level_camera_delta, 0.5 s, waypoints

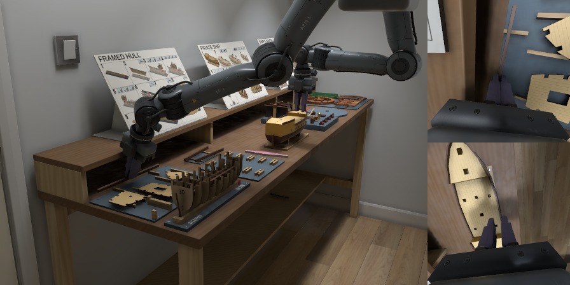R 340 334 1614, 0 100 -1, 86 0 -51, 16. L -247 435 1166, -30 93 20, 77 36 -52, 5. Base. Camera 1277, 0 28 96, 100 1 0

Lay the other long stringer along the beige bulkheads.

R500500500 L646414418484497481495 B500500500
